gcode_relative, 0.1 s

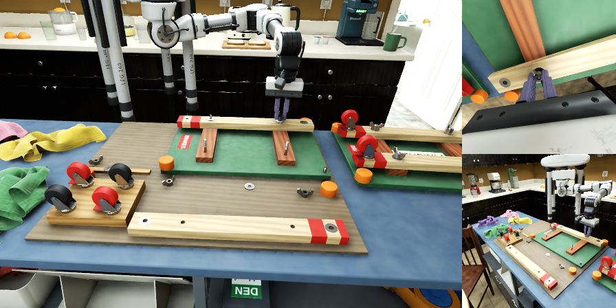R 689 201 888, 0 0 -100, -65 -76 0, 15. Base. Camera 1288 -400 1263, -70 48 -54, 55 83 2

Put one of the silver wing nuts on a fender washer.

G91 G1 X0.0 Y0.0 Z0.0 A0.0 B0.0 C-0.5 S39.8
